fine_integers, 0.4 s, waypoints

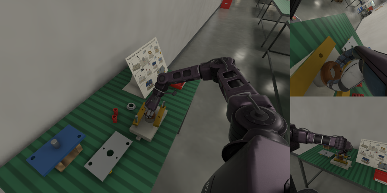R 393 -366 884, 21 1 -98, -3 100 0, 38, tips 13 12 104, 20 64 105, 5 63 105, -8 35 48, -18 34 43. Base. Camera 231 115 1493, 28 -67 -69, -90 -43 5
39331,-36594,88435,-428,29338,41,3848,1330,1220,10445,1963,6369,10512,535,6287,10524,-813,3473,4782,-1825,3442,4308,0,0,0

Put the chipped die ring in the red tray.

39272,-36626,91918,-430,29345,60,2359,1432,3617,9946,1857,5272,10312,528,5093,10123,-910,3612,4649,-1825,3542,4308,-4,10,-1
